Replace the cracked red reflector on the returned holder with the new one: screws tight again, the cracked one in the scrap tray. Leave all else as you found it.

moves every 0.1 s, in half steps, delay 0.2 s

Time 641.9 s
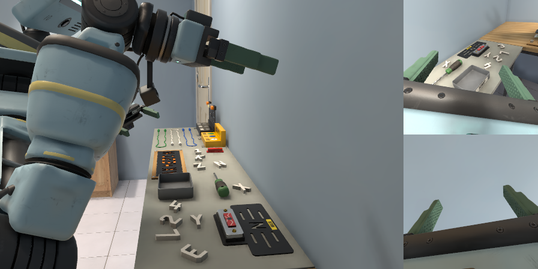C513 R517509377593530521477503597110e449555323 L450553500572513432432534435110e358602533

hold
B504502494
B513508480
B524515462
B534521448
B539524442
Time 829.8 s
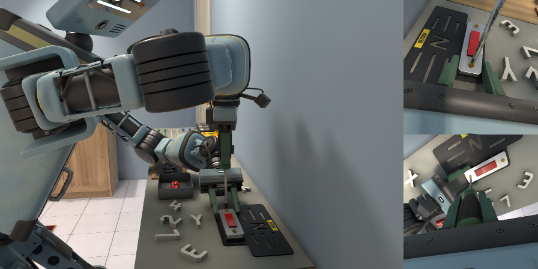C513 R509563436500600500496500400029e487509361 L511598436511550414401500487041e450580535

R500510500500440498500
R500518500
R500514500500496500500
hold
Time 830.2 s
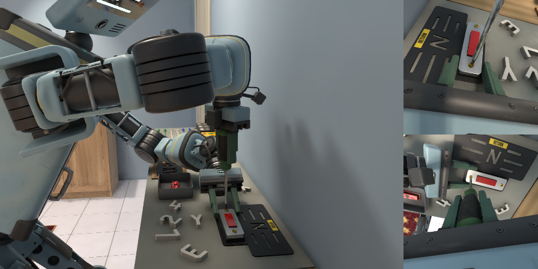C513 R509564436500600500557500418029e487509361 L511598436511550414401500487041e450580535

hold
R500510500500546502500
R500510500500590502500
R500510500500606502500
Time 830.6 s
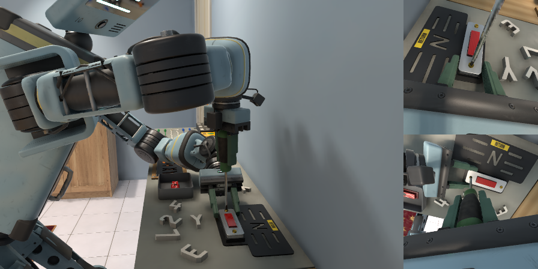C513 R509564436500600500559500419029e487510361 L511598436511550414401500487041e450580535

R500510498500606502500e500500500
R500510498500606502500e500502498
R500510498502608502500e497498496
R498510498500608502500e498494498
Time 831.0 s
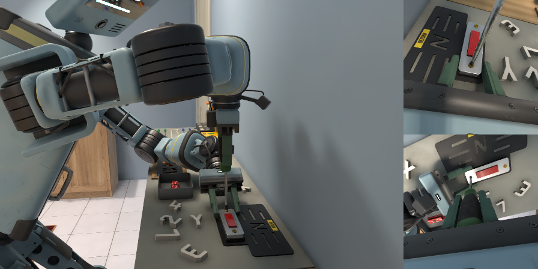C513 R509565436500600500491500400029e487507362 L511598436511550414401500487041e450579535

R498510500500606502500e500498500
R500510500500606502500e500498500
R500510500500606502500e500496502
R500510500500608502500e500498500
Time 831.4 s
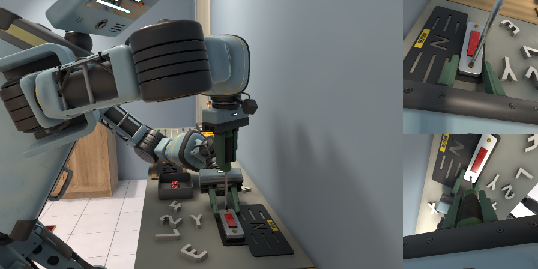C513 R509565436500600500422500437029e487506362 L511598436511550414401500487041e450579535

R498510498502608502500
R498510498502606502500
R500510500500606502500e500496502
R500510500501608504500e500496502
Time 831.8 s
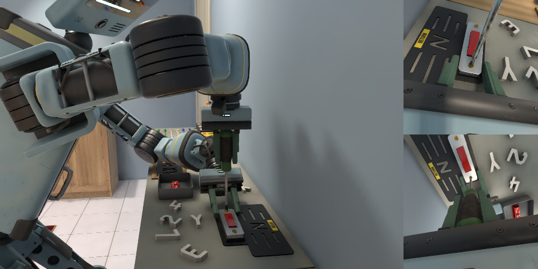C513 R509565435500600500401500512029e486504362 L511598436511550414401500487041e450579535

R500508500501608504500e500496502
R498508500500606502500e500496502
R498510500500606502500
R500508500502608502500
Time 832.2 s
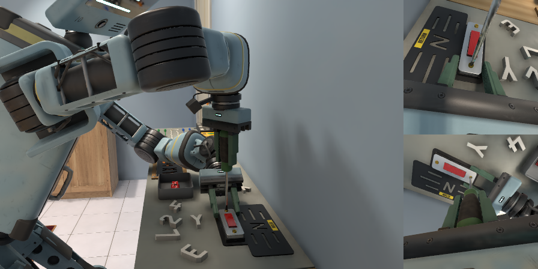C513 R509565436500600500439500579029e486502362 L511598436511550414401500487041e450579535

R500508500503608504500e498494500
R500508500501606504500e500498502
R500508500500606502500e501496504
R498508500500608502500e498490502
